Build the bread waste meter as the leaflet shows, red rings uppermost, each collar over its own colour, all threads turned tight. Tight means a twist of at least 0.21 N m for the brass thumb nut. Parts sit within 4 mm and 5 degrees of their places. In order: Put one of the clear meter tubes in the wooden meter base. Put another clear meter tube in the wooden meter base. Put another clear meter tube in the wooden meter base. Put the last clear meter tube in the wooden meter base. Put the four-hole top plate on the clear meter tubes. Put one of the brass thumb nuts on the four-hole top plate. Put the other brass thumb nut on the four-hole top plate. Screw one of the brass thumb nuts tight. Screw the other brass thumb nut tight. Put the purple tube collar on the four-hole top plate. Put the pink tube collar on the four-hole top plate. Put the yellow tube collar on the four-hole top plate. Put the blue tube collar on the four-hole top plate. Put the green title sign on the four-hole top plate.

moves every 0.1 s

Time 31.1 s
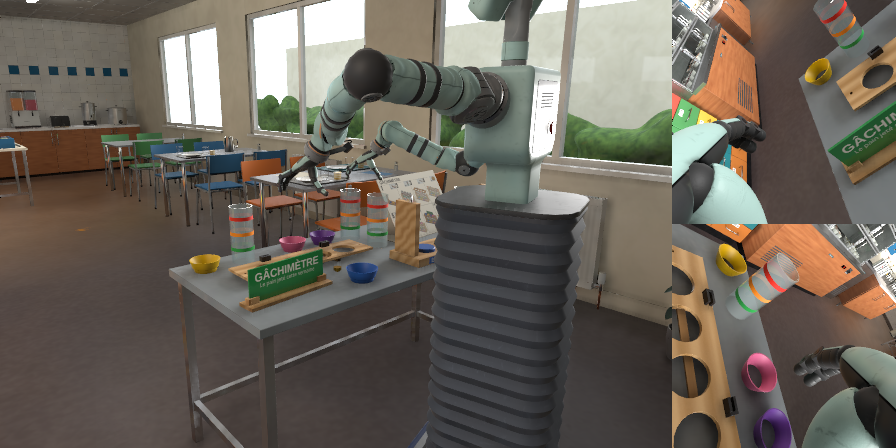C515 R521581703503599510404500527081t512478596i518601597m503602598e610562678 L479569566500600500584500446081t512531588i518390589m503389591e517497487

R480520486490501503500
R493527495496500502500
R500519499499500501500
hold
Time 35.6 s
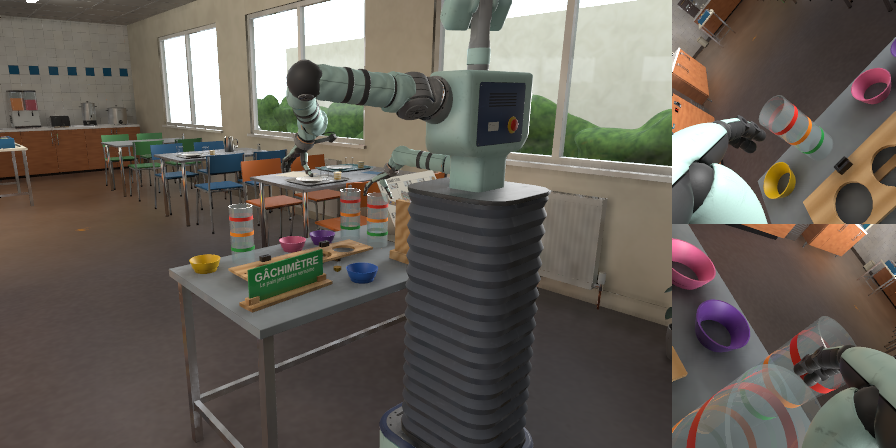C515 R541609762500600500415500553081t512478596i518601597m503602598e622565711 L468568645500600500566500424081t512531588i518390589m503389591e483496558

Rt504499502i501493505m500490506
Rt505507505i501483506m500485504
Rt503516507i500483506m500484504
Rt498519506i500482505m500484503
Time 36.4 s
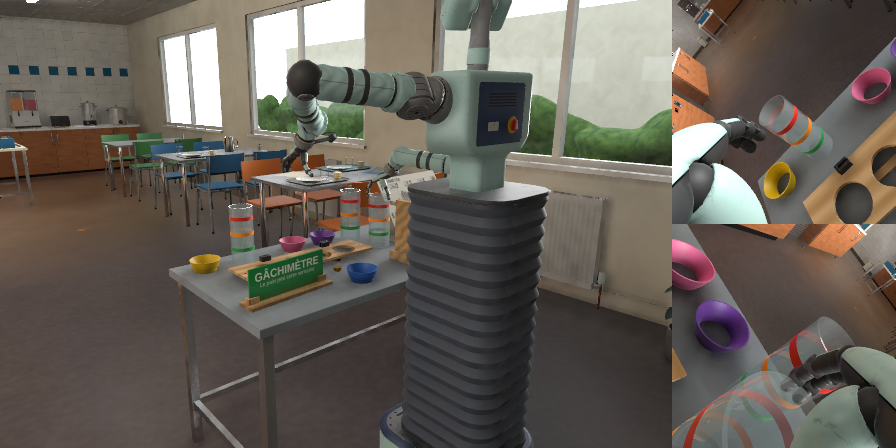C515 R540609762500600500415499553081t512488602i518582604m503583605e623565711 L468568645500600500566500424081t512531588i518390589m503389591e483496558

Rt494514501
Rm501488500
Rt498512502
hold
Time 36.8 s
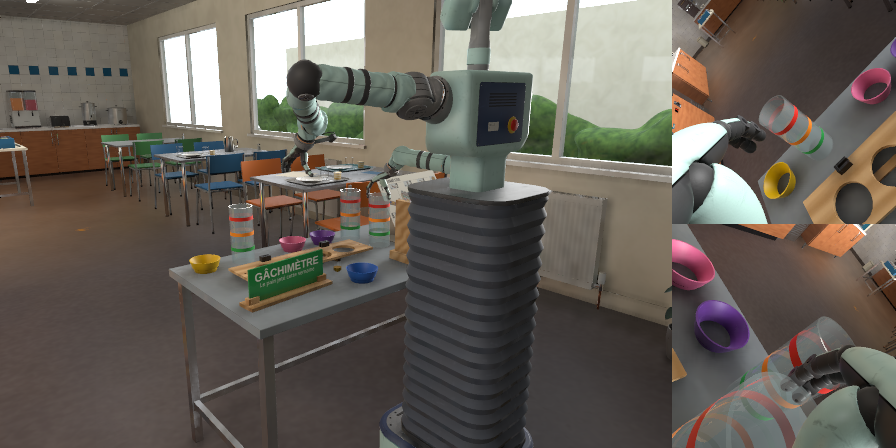C515 R541609762500600500415499553081t509489601i518582604m503584605e623565711 L468568645500600500566500424081t512531588i518390589m503389591e483496558

R501496499t504512502
R501479499t505512502i499488501
R501460500t505512502
R501449500t500511502
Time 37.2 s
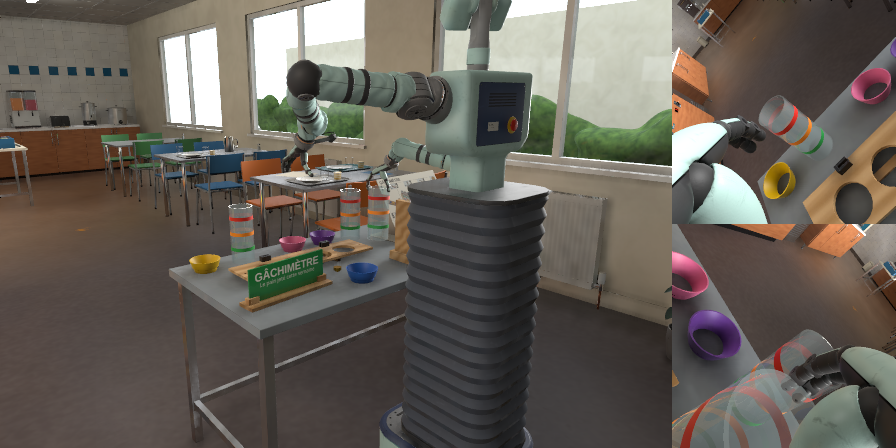C515 R540598762500600500415500553081t516489602i518583604m503584605e623565712 L468568645500600500566500424081t512531588i518390589m503389591e483496558

R501444500t496511502m501488500
R501442500t494511502
R501442500
R502442500
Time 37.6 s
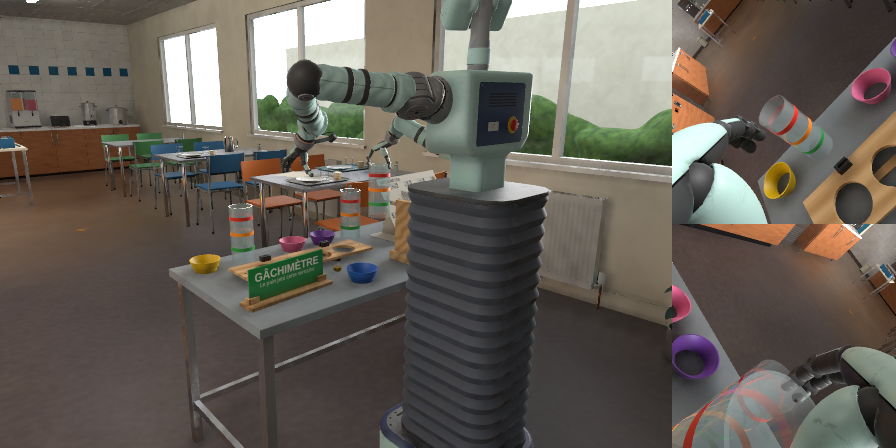C515 R540573762500600500415500553081t512488602i518583604m503584605e620560717 L468568645500600500566500424081t512531588i518390589m503389591e483496558

R505443501500501500500
R513446505500504500500
R524453509500507500500
R537470513500510500500
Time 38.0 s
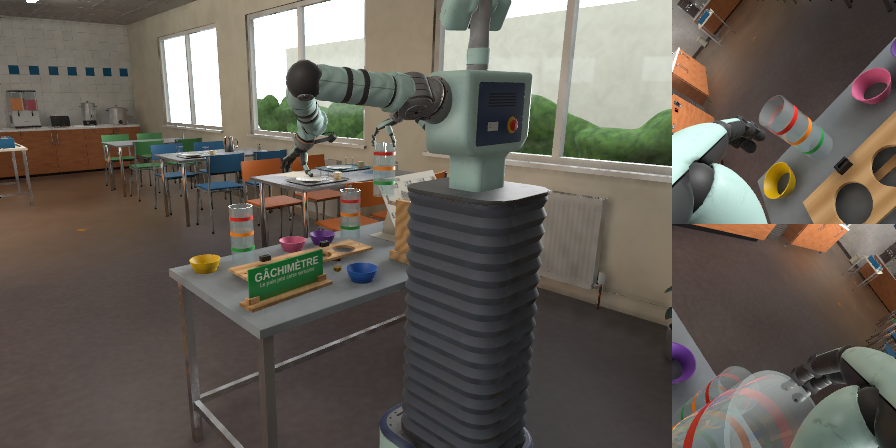C515 R547553765499600501420499560081t512488602i518583604m503584605e618553723 L468568645500600500566500424081t512531588i518390589m503389591e483496558

R548488517500513500500
R552502519500514500500
R551511519500514499500e528513496
R550514519500514499500
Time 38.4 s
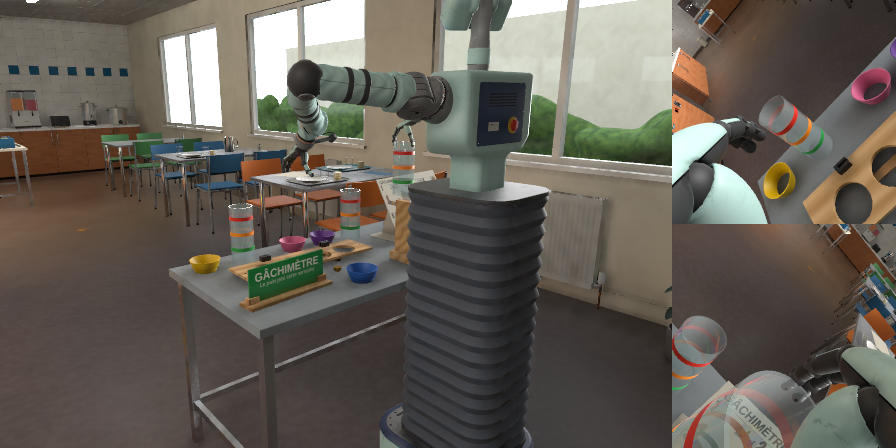C515 R569556774499600500434499575081t512488602i518583604m503584605e630557723 L469568645500600500566500424081t512531588i518390589m503389591e483496558

R550515518501514500500
R549515518501514500500
R549515518500514499500
R550515517500514499500
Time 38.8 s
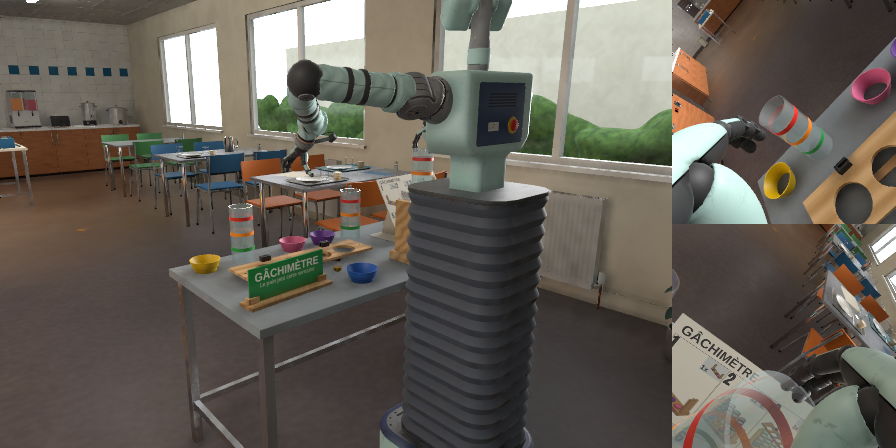C515 R591563783500600501452499588081t512488602i518583604m503584605e643561720 L468568645500600500566500424081t512531588i518390589m503389591e483496558

R549515517500514500500
R549515518501514500500
R549515518501514499500
R549515516500514499500
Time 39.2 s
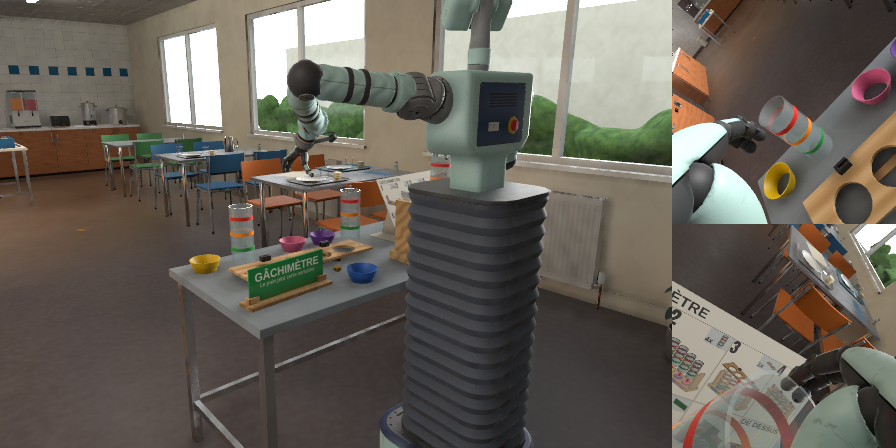C515 R610570791500600502469498595081t512488602i518583604m503584605e655563717 L469568645500600500566500424081t512531588i518390589m503389591e483496558

R549516513500514500500
R549516505501515500500
R549517495501516499500
R545517481501516499500
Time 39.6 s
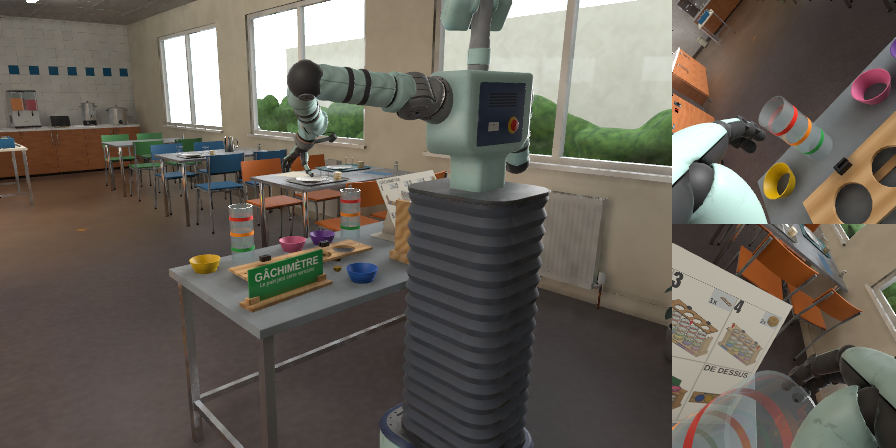C515 R634579793500600502495498600081t512488602i518583604m503584605e665565710 L469568645500600500566500424081t512531588i518390589m503389591e483496558

R540517470500515500500
R536516463500515500500
R532517462500514499500
R522521472500510499500
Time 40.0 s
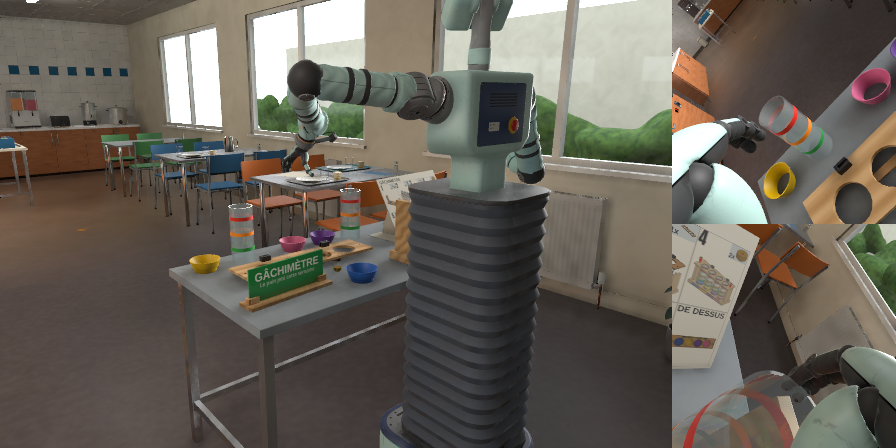C515 R650588778501600503516497599081t512488602i518583604m503584605e673572693 L469568645500600500566500424081t512531588i518390589m503389591e483497558

R511523483500505500500
R505515492
R501504498
R500499499499500499500
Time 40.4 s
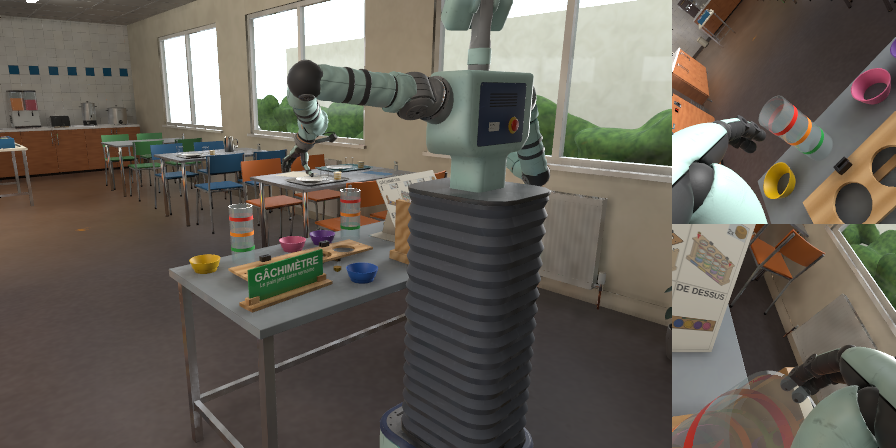C515 R652594775501600503519497598081t512488602i518583604m503584605e675574687 L469568645500600500566500424081t512531588i518390589m503389591e483497558

R500498499
hold
hold
hold
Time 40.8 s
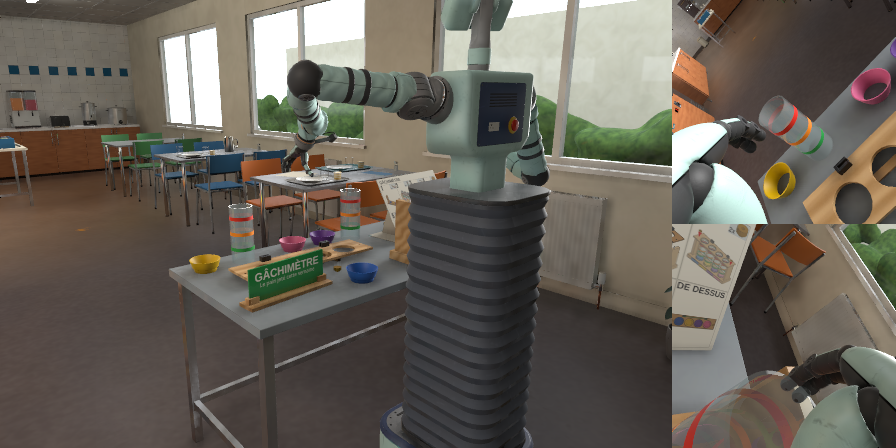C515 R652594775501600502519497598081t512488602i518583604m503584605e674574687 L469568645500600500566500424081t512531588i518390589m503389591e483497558

hold
R499498499
hold
hold
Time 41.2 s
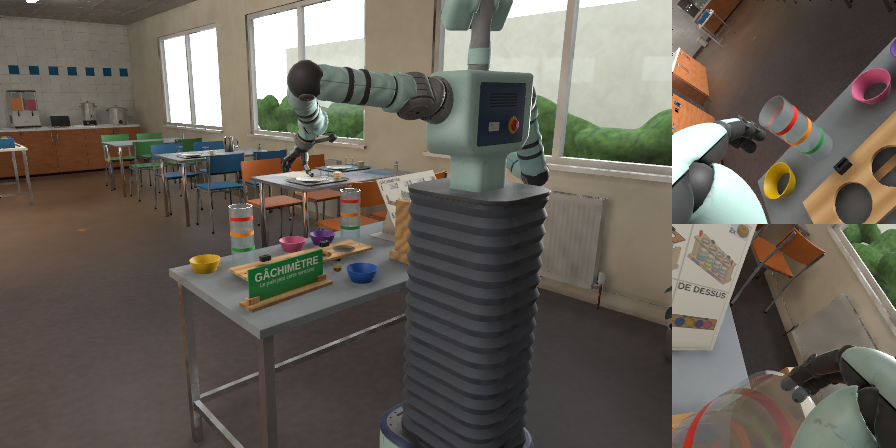C515 R651594775501600502519497598081t512488602i518583604m503584605e674574687 L469568645500600500566500424081t512531588i518390589m503389591e483497558

hold
R504501499
R506504500
R504502500
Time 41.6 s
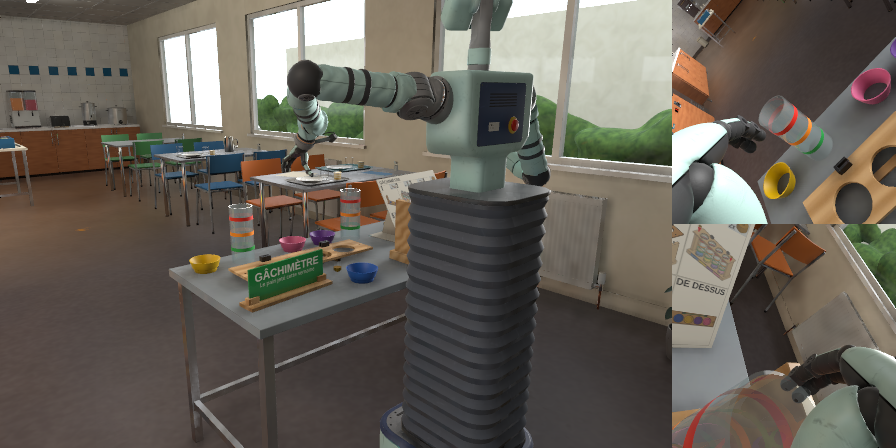C515 R652595775501600502519498598081t512488602i518583604m503584605e675574686 L468568645500600500566500424081t512531588i518390589m503389591e483497558

hold
R501498499
hold
hold
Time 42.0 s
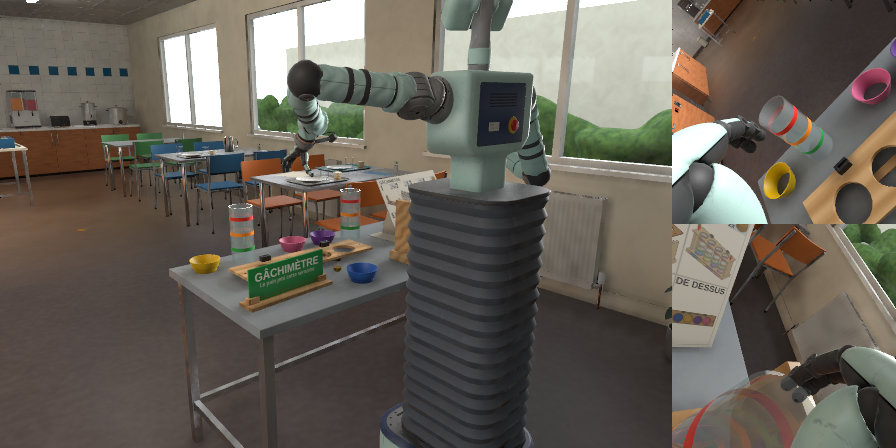C515 R653595776501600502519498598081t512488602i518583604m503584605e675574686 L469568645500600500566500424081t512531588i518390589m503389591e483497558

R500500499
R500502499
R500502499
R500501500
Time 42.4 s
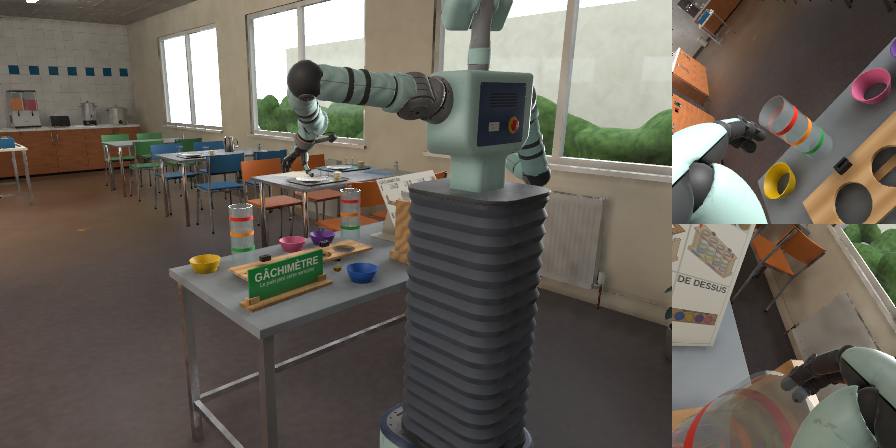C515 R653597776501600502519498598081t512488602i518583604m503584605e675574686 L469568645500600500566500424081t512531588i518390589m503389591e483497558

R500500500
R500500499
R500502499
R501503499
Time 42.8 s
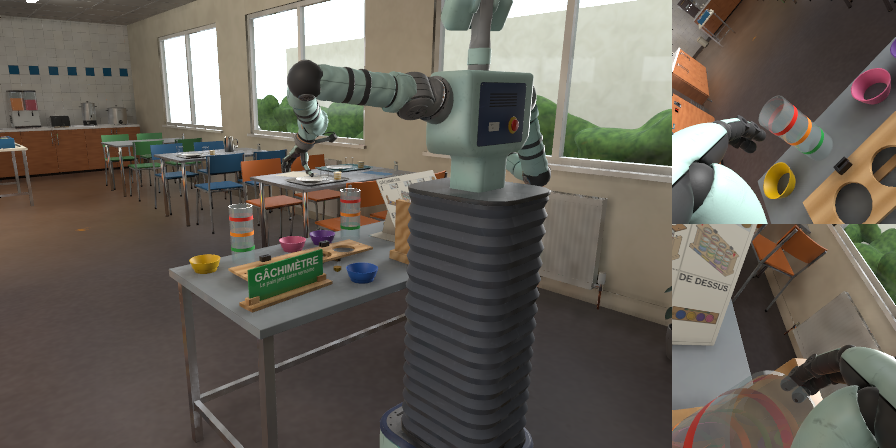C515 R653598776501600502519498598081t512488602i518583604m503584605e675574685 L469568645500600500566500424081t512531588i518390589m503389591e483497558

R501503499
R500503499
hold
hold
R501499499
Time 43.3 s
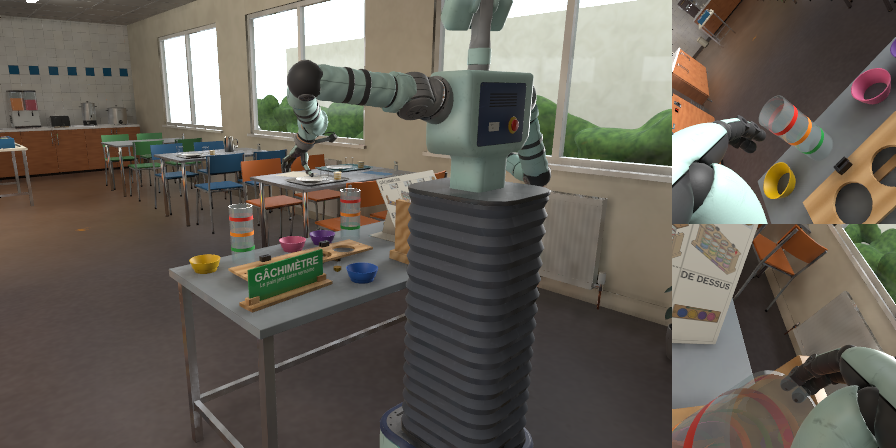C515 R653600775501600502519497598081t512488602i518583604m503584605e675574685 L468568645500600500566500424081t512531588i518390589m503389591e483497558

hold
Rt499508501i499491501m501491500
Rt500502500i500497500m500497500
Rt500499500i500501500m500501500
Rt500498499i500501500m500501500
Rt500498499i500502500m500502500
Rt499498498i500502500m500502500
R500494499t500494497i500506499m500508498
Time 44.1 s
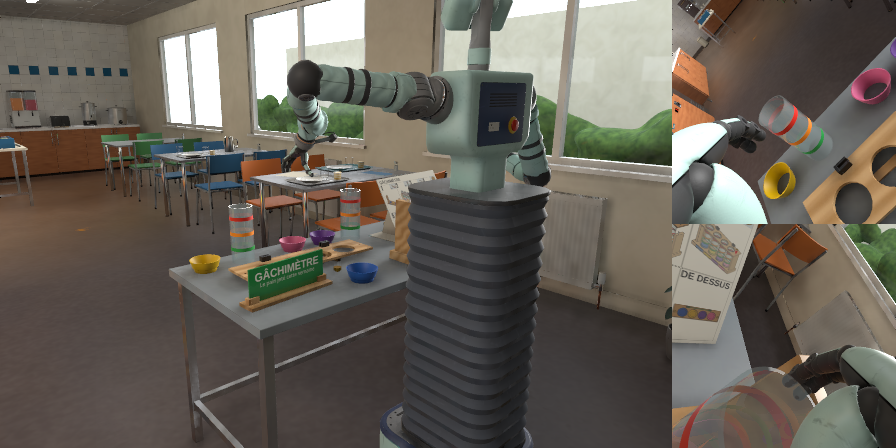C515 R653600775501600502519498598081t512485600i519587603m503587605e675574685 L469568645500600500566500424081t512531588i518390589m503389591e483497558

R498480499500499501500t501489494i499515493m500514494
R493468497500497501500t502489494i499515492m500513494
R481470493500491500500t499494496i499510494m500508495
R470477489500485500500t500499499i500503498
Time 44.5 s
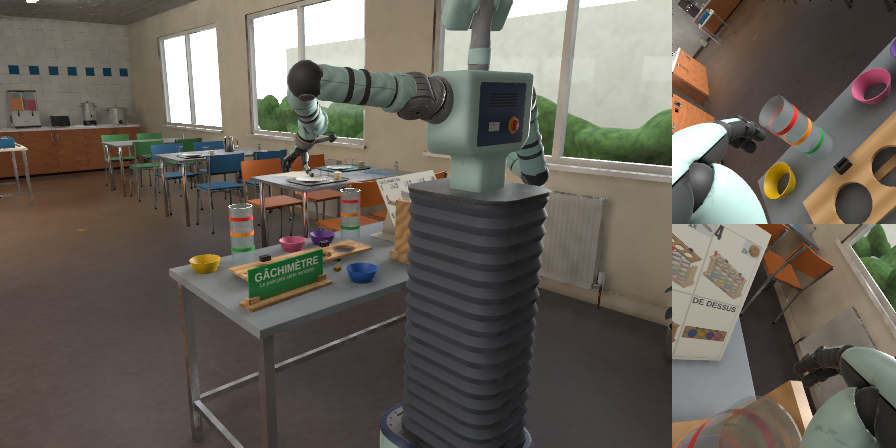C515 R646588773501600503509497600081t512474594i518602596m503601598e674574687 L469568645500600500566500424081t512531588i518390589m503389591e483497558

R465482488499483500500t500503501
R464484488499483500500t501503502
R464485488499483500500
R465485488499483500500
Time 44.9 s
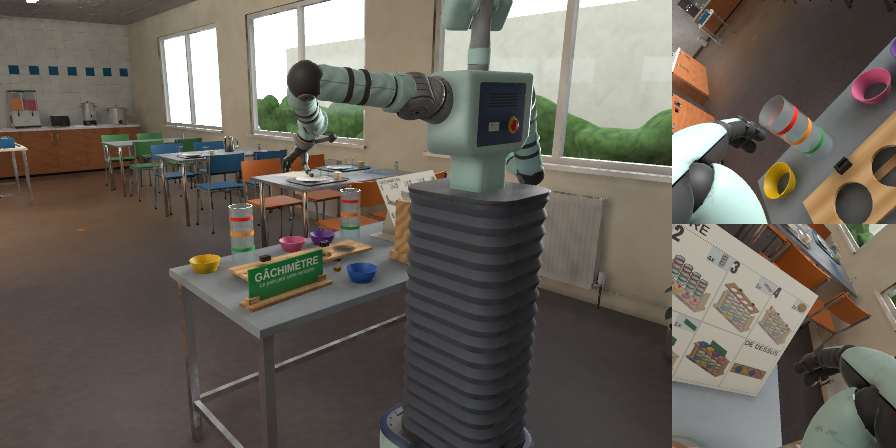C515 R630582768501600502483498599081t513477596i518602596m503602598e672574690 L468568645500600500566500424081t512531588i518390589m503389591e483497558

R465484488499483501500
R465484488499483501500
R464485487499482501500
R464485487499482501500
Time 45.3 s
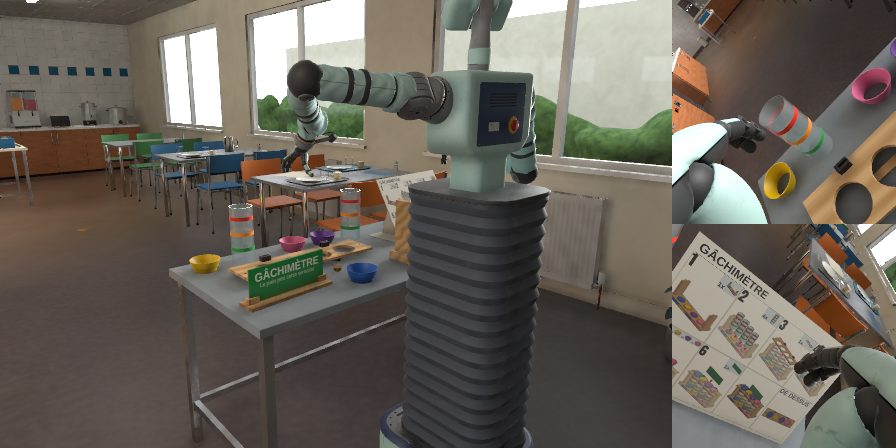C515 R615575762500600501458499591081t513477596i518602596m503602598e668573696 L468568645500600500566500424081t512531588i518390589m503389591e483497558

R465484488499483500500
R466485488499483500500
R469487489499485501500
R475489491499488501500
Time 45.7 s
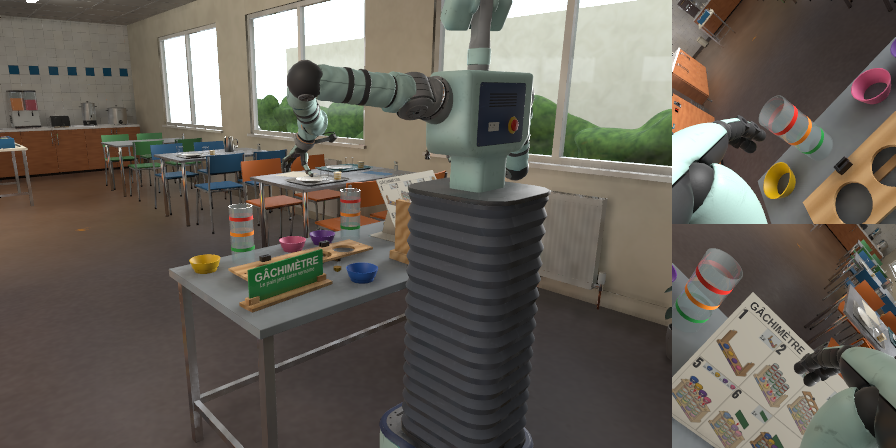C515 R600570757500600500438500578081t513477596i518602596m503602598e662570704 L468568645500600500566500424081t512531588i518390589m503389591e483497558

R487493495499493501500
hold
R501498499
hold
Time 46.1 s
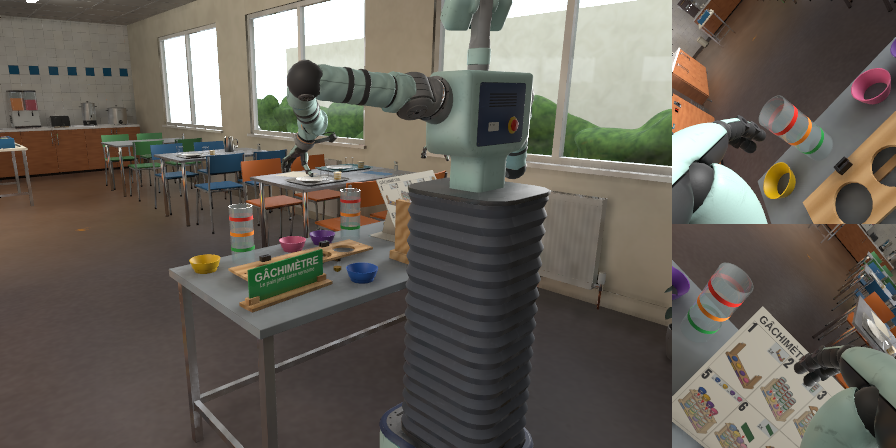C515 R598569756500600499435500576081t513477596i518602596m503602598e661570706 L468568645500600500566500424081t512531588i518390589m503389591e483497558

B500500499
B499501494
B496504486
B493507477
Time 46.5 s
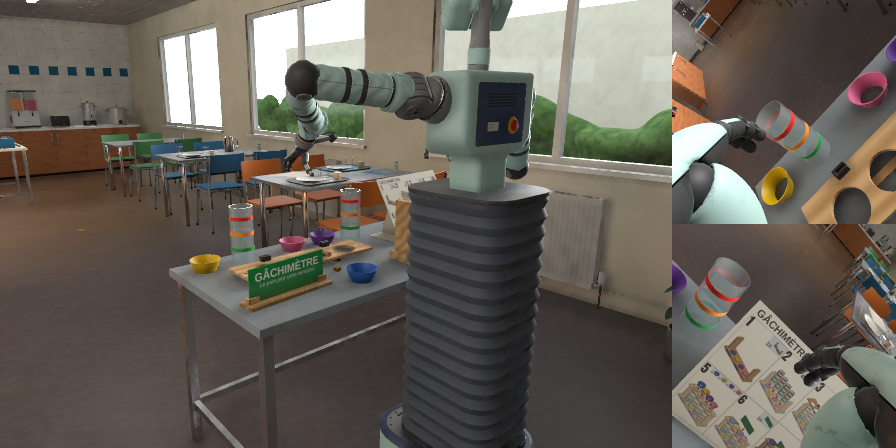C515 R600569756499600499436500577081t513477596i518602596m503602598e662570704 L469568648500600500564500423081t512531588i518390589m503389591e481497560

B491510467
B489512458
B486514450
B484517443
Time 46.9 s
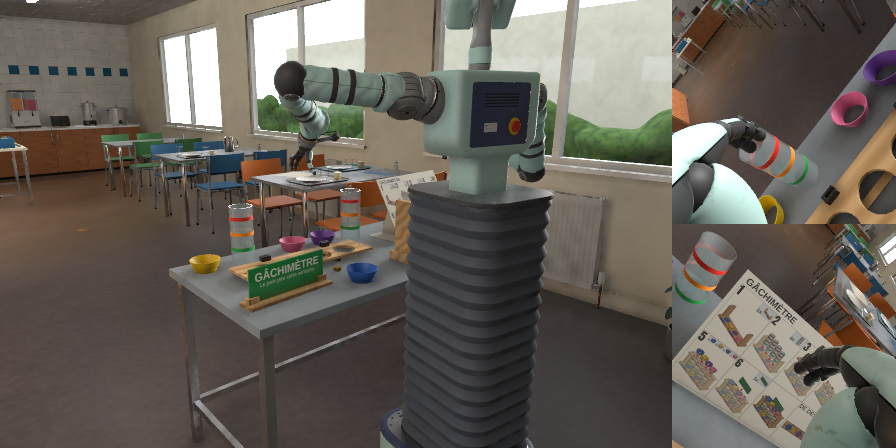C515 R619569745499600499448500586081t513477596i518602596m503602598e671570688 L473568658500600500552500414081t512531588i518390589m503389591e473496568

B483519437
B482520432
B481522428
B480523424
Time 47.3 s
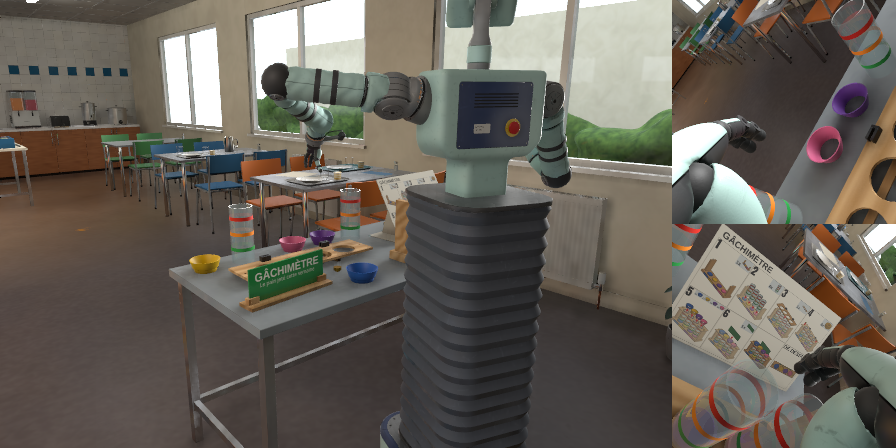C515 R643569726499600499468500595081t513477596i518602596m503602598e681570660 L481568672500600500532500405081t512531588i518390589m503389591e462497584

B479524421
B479524421
B480523422
B480523424
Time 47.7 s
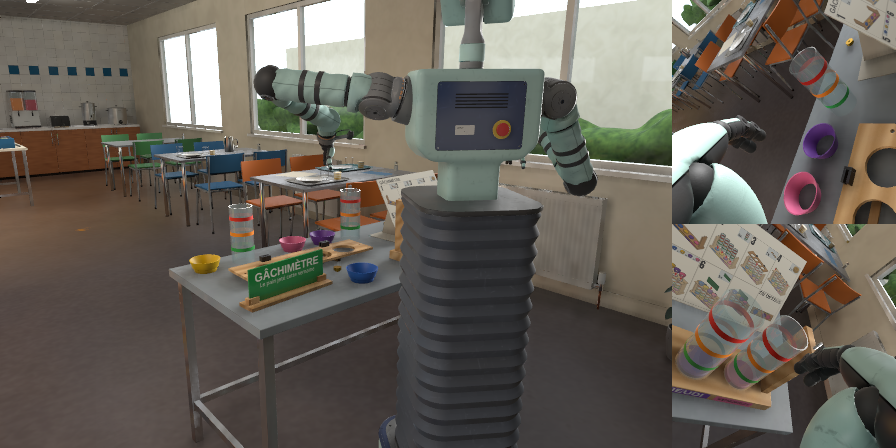C515 R663569698499600500492500600081t513477596i518602596m503602598e685570625 L494568686500600500508500400081t512531588i518390589m503389591e454497605

B480523426
B481521429
B483519434
B484518440
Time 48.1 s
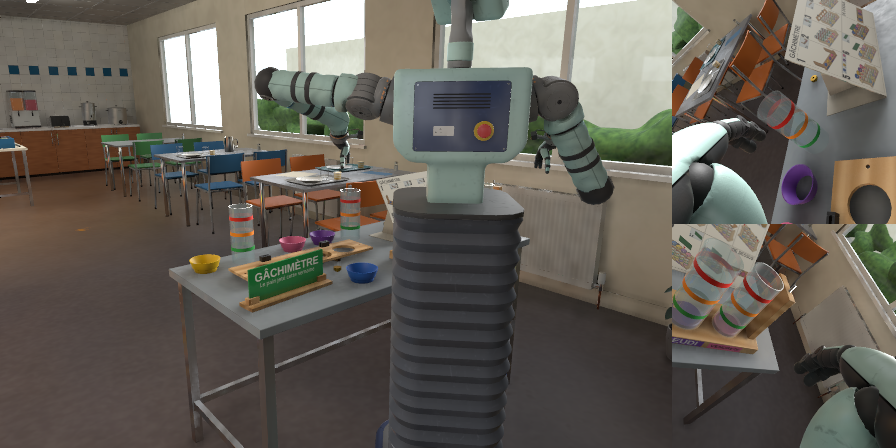C515 R676569671499600500514500599081t513477596i518602596m503602598e681570594 L507568695500600500487500401081t512531588i518390589m503389591e451497625

B485516447
B488513455
B490511463
B492508471
